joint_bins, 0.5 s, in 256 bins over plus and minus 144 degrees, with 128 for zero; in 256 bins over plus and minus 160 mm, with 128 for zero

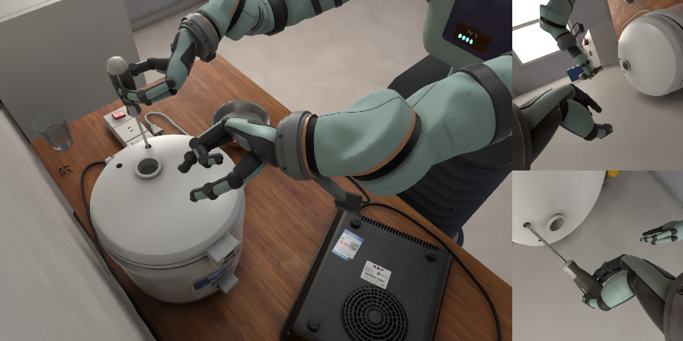R joints 53 44 -16 99 37 -60 -41, 691 -273 393, 87 -48 -11, 47 88 -8, 23, tips 14 20 104, 20 57 105, 5 56 105. L joints 127 24 -138 47 37 37 18, 723 -48 427, 85 -25 -47, 28 96 0, 15, tips 13 -20 104, 13 -59 105, 5 -37 62. Torso joints 241. Camera 834 185 778, -39 -45 -80, -76 65 1

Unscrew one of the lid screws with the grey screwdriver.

143 106 126 102 93 97 156 27 128 128 128 128 128 128 128 128 128 128 128 128 128 128 128 128 48 128 128 128 128 128 128 128 128 128 128
